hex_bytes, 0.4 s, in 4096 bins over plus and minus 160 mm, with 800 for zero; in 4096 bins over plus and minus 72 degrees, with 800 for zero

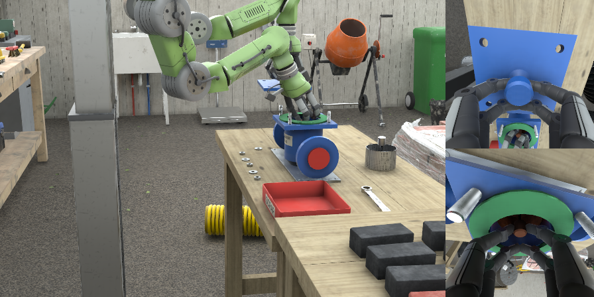R 246 375 1692, 42 89 18, -39 0 92, 15, tips 18 -15 146, 18 17 146, -18 5 142, -18 -5 143. L 201 301 1925, 0 100 0, 99 0 13, 16, tips 17 14 132, 18 -17 132, -18 -5 130, -18 5 129. Base. Camera 1315, 0 26 96, 100 1 0

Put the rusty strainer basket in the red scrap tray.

722806640800800800FF68007DE81580083381980082E8188007D1818800800800800800800FD9800800800800800800800800800800800800800800800
